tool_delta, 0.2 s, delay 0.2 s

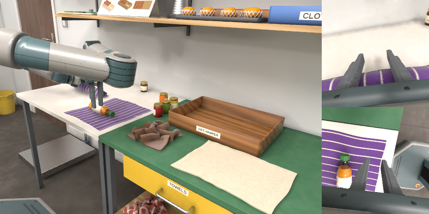R -291 417 1097, 0 100 0, -65 0 -76, 28. L -463 481 1678, 62 34 70, 75 0 -66, 56. Base. Camera 529, 1 36 93, 100 -3 0

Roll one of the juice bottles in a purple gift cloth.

R500500500 L500500502 B500500500
